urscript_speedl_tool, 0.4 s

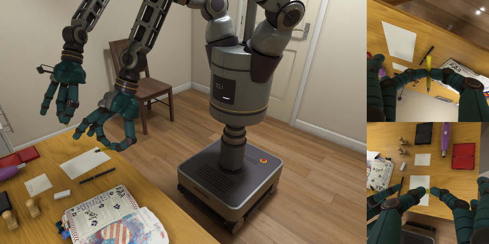R -513 475 836, -16 85 -50, -74 23 63, 10, tips 0 -21 231, 37 145 221, 0 18 234, -37 145 221. L -300 544 712, -34 90 -29, 87 18 -46, 4, tips 0 19 208, 37 -133 228, 0 -13 211, -37 -133 228. Camera 1413, -1 52 85, 100 2 0

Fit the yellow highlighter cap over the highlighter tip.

speedl(in_tool([0.043, -0.104, -0.035, 0.36, -0.16, -0.06]), a=5) # right
rq_move(255) # right
set_thumb([0.000, 0.000, 0.000]) # right
set_index([0.000, 0.000, 0.000]) # right
set_middle([0.000, 0.000, 0.000]) # right
set_ring([0.000, 0.000, 0.000]) # right
speedl(in_tool([0.001, -0.033, -0.007, 0.19, -0.25, 0.67]), a=5) # left
rq_move(255) # left
set_thumb([0.000, -0.003, -0.003]) # left
set_index([0.000, 0.012, 0.004]) # left
set_middle([0.000, 0.005, -0.005]) # left
set_ring([0.000, 0.011, 0.004]) # left
